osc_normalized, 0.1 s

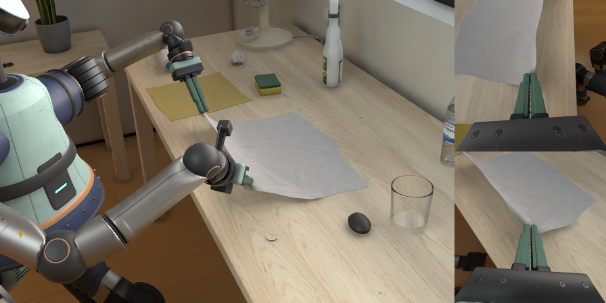R 472 200 64, -1 77 -64, 100 0 -1, 2. L 217 482 67, 56 -37 -74, -56 -83 0, 2. Camera 945 -752 745, -41 76 -50, 90 44 -7

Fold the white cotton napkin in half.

[-0.005, 0.008, 0.134, 0.015, -0.001, -0.015, 0.86, 0.026, 0.032, 0.134, -0.004, -0.012, 0.005, 1.00]
